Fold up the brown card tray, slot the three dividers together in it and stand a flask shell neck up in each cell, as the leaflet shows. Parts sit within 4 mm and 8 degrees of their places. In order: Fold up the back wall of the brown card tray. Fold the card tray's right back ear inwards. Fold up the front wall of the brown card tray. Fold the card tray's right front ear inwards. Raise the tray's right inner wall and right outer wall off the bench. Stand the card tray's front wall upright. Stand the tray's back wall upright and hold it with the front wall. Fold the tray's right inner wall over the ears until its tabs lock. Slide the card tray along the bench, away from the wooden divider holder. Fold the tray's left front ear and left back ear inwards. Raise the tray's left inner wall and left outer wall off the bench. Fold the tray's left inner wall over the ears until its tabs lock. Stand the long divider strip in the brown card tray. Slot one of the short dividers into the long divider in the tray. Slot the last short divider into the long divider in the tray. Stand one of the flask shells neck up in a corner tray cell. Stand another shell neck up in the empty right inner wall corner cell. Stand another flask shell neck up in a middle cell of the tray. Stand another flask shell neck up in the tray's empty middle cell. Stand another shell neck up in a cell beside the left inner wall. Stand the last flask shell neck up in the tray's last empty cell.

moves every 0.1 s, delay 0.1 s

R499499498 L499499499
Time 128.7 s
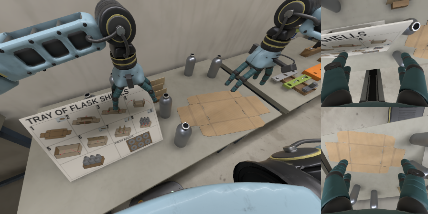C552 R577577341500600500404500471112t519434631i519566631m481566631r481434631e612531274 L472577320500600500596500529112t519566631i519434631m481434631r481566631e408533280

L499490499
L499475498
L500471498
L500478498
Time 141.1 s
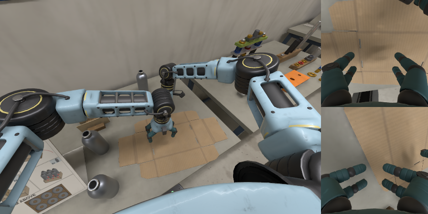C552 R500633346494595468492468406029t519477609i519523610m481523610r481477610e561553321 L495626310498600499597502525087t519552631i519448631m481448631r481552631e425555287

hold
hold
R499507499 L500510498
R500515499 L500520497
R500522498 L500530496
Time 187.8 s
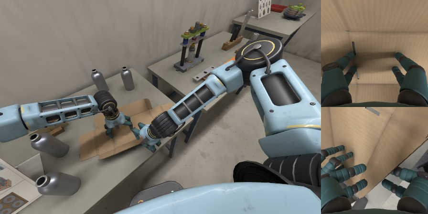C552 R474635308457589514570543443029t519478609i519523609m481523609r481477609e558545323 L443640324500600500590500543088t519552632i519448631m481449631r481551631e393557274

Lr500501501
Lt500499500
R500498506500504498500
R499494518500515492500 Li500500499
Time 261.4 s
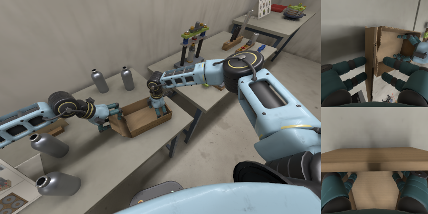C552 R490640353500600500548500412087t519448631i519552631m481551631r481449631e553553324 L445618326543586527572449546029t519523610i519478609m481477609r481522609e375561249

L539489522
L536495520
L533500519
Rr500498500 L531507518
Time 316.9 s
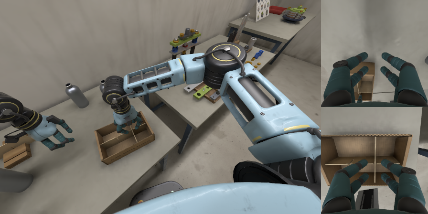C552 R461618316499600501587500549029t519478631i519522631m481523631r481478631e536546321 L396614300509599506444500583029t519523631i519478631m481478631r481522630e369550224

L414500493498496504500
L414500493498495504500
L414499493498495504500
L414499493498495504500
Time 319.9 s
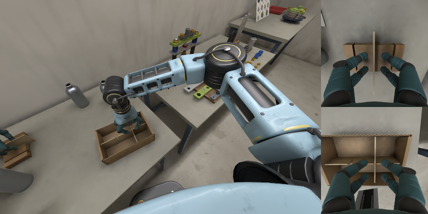C552 R461618316500600501587500549029t519478631i519522631m481523631r481478631e536546321 L326631297499600499435500576028t519522631i519478631m481478631r481522630e371556238

Lt500496500i500504500m500504500r500496500
Lt500496500i500504500m500504500
Lt500496500i500504500m500504500r500497500
Lt500496500i500504500m500504500r500496500
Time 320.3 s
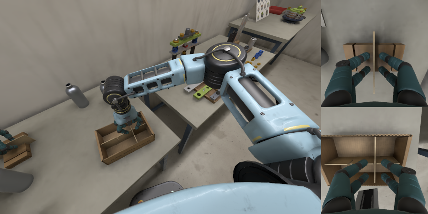C552 R461618316500600501587500549029t519478631i519522631m481523631r481478631e536546321 L326631297499600499435500576017t519517631i519483631m481483631r481517630e371556238

Lt500496500i500504500m500504500
Lt500496500i500504500m500504500r500497500
Lt500496500i500504500m500504500r500497500
Lt500496500i500504500m500504500r500497500
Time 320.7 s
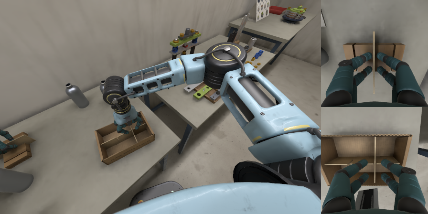C552 R461618316500600501587500549029t519478631i519522631m481523631r481478631e536546321 L326631297499600499435500576007t519511631i519488631m481488631r481513630e371556238

Lt500496500i500504500m500504500r500497500
Lt500496500i500504500m500504500r500497500
Lt500499500i500502500m500504500r500497500
Lt500501500i500499500m500499500r500497501
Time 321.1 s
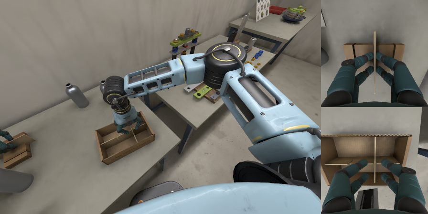C552 R461618316500600501587500549029t519478631i519522631m481523631r481478631e536546321 L326631297499600499435500576001t519508631i519491631m481492631r481509631e371556238

Lt500496498i500505498m500505498r500497499
Lt500489495i500514493m500514493r500488494
Lt500484492i500523488m500522488r500481489
Lt500485492i500523487m500523487r500480488
Lr500481489
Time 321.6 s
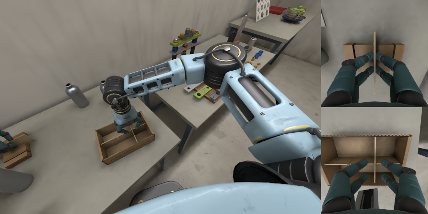C552 R461618316500600501587500549029t519478631i519522631m481523631r481478631e536546321 L326631297499600499435500576000t519506630i519493631m481493631r481507630e371556238

hold
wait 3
L502498499
hold
hold
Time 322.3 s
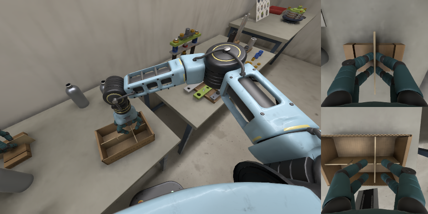C552 R461618316500600501587500549029t519478631i519522631m481523631r481478631e536546321 L326631297499600499435500576000t519506630i519493630m481494630r481507630e371556238

hold
R512494502 L502493499
R524488506 L502486499
R539480510 L502474499
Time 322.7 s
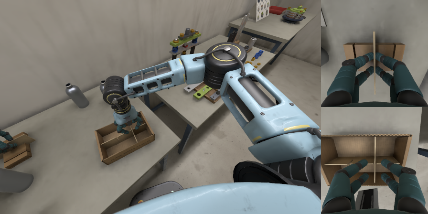C552 R461618316500600501587500549029t519478631i519522631m481523631r481478631e537546321 L327631297499600499435500576000t519506630i519493630m481494630r481507630e371556237

R547476513 L502464500
R546477512 L502453499
R538481510 L506448499500502500500
R525488506 L529459501500510500500
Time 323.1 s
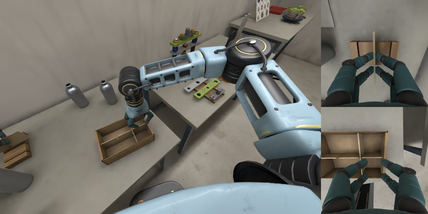C552 R474612320499600501587501549029t519478631i519522631m481523631r481478631e550543322 L326621297499600500435500576000t519506630i519493630m481494630r481507630e370553235

L555475503500520500500
L577489505500528500500
R502499499 L587494506499532499500
L590496506499534499500e500497490
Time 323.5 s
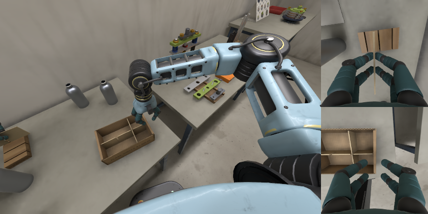C552 R480609322499600501587500549029t519478631i519522631m481523631r481478631e556541322 L339611298498600500448499586000t519506630i519493630m481494630r481507630e369550227

L591496506499534498500e500497498
L591497506499534498500e501495506
L591497506499533498500
L591497505499533499500
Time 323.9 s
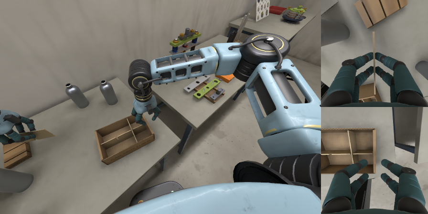C552 R480609322500600501587500549029t519478631i519522631m481523631r481478631e556541322 L367609301498600500483500599000t519506630i519493630m481494630r481507630e369549224

L590497505499533499500
L591497505499534499500
L591497506499534498500e509492542
L591497506499534498500e514491549
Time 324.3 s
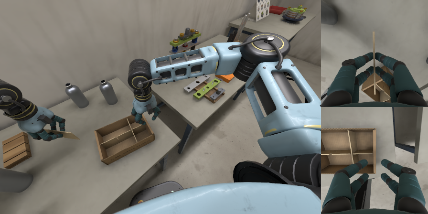C552 R480608322500600501587500549029t519478631i519522631m481523631r481478631e556541322 L396608303498600500519501598000t519506630i519493630m481494630r481507630e370547232

L590497506500534498500e520490554
L591498505500534499500
L588498505500533499500
L574503503499527499500
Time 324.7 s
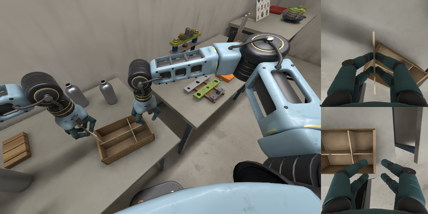C552 R480608321500600501587500549029t519478631i519522631m481523631r481478631e556541322 L424607306498600500554501584000t519506630i519493630m481494630r481507630e375544248

L555507502499520498500
L533508500500512498500
hold
hold
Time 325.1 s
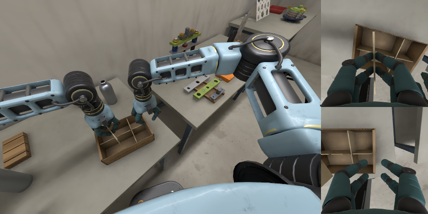C552 R480608321499600501587500549029t519478631i519522631m481523631r481478631e555541321 L444609307498600499574502567000t519506630i519493630m481494630r481507630e383544262

hold
Lt500487494i500523487m500522487
hold
hold
hold
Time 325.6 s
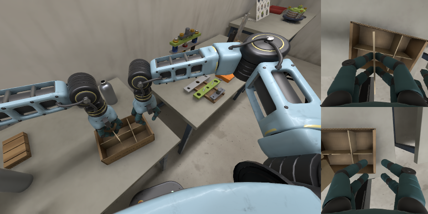C552 R480608321499600501587500549029t519478631i519522631m481523631r481478631e556541321 L445609307500600500575500566000t519506630i519493630m481494630r481507630e384545263

hold
R499499499 L500500499
L499501499
hold
L500500499
hold
R501500499
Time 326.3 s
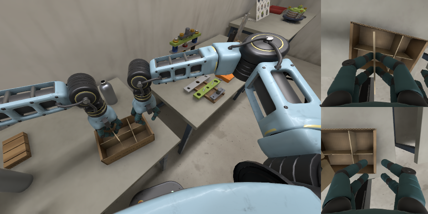C552 R479608321500600501587500549029t519478631i519522631m481523631r481478631e555541322 L445610307500600500575500566000t519506630i519493630m481494630r481507630e384545263

hold
L500502499
L499506499
L499511499500501500500
L499516499500503500500
L500517499500507500500
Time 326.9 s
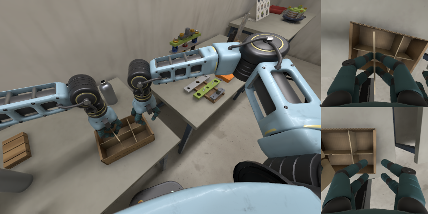C552 R479608321499600501587500549029t519478631i519522631m481523631r481478631e555541322 L445611307500600500575500566000t519506630i519493630m481494630r481507630e384545263

L501516499500512500500
L501515499500515500500
L501515499500515500500
L500516499500511500500
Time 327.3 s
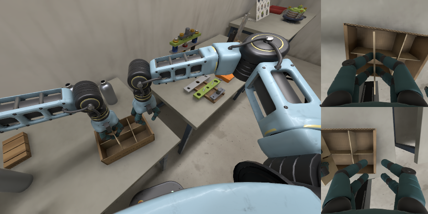C552 R479608321499600501587500549029t519478631i519522631m481523631r481478631e555541321 L445616307500600500582501558000t519506630i519493630m481494630r481507630e384548263

L500517499
L500518499500503500500
L501518499e501506502
L501518499e502505503
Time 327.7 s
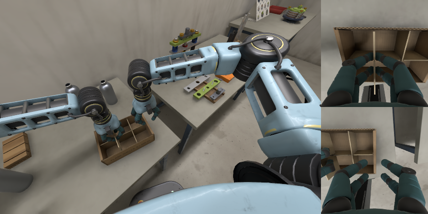C552 R479608321499600501587500549029t519478631i519522631m481523631r481478631e555541322 L445622307499600499587501549000t519506630i519493630m481494630r481507630e384550264

L500519499
L500519499
L500517499
L501512499
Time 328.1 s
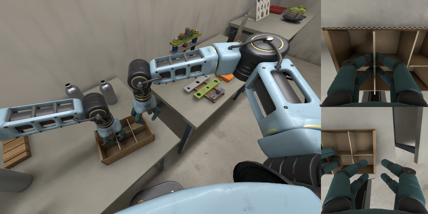C552 R479608321499600501587500549029t519478631i519522631m481523631r481478631e555541322 L445629307499600499587501549000t519506630i519493630m481494630r481507630e385552265

L501507499
hold
hold
hold
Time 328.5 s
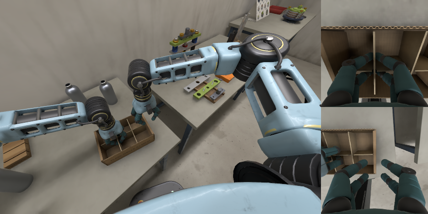C552 R479608321499600501587500549029t519478631i519522631m481523631r481478631e555541321 L445632307500600499587501549000t519506630i519493630m481494630r481507630e385554265

Lt500490495i500517491m500517491r500485492
Lt500497499i500506498m500506498r500495498
Lt500501500i500499500m500499500r500501500
Lt500503500i500497500m500497500r500503500
Lt500505500i500495500m500495500r500505500
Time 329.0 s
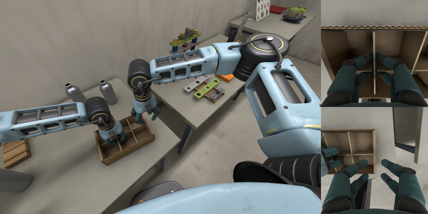C552 R479608321499600501587500549029t519478631i519522631m481523631r481478631e555541322 L445632307500600499587501549000t519508631i519492631m481493631r481508630e385554265

Lt500515500i500485500m500484500r500515500
Li500487500m500486500r500513501
Lt500509500m500490500r500509501
hold
